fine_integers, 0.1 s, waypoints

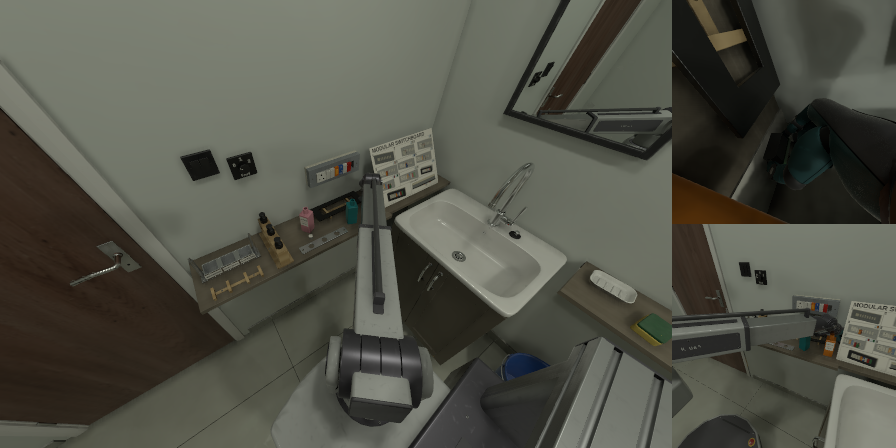R 664 -622 19, -7 -58 -81, 99 -10 -1, 18, tips 15 19 121, 16 71 123, 6 32 77, -8 29 70, -16 30 61. Base. Camera 17 120 770, 55 -43 -72, -62 -79 0
66364,-62195,1879,19732,17841,-6450,1819,1546,1854,12138,1595,7108,12278,644,3239,7733,-793,2893,6983,-1620,3002,6063,0,0,0

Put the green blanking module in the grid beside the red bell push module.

66328,-62067,1969,19671,17761,-6389,298,1621,3613,11686,1819,5143,11860,702,3138,7334,-794,2793,6580,-1579,3004,5869,-4,0,0
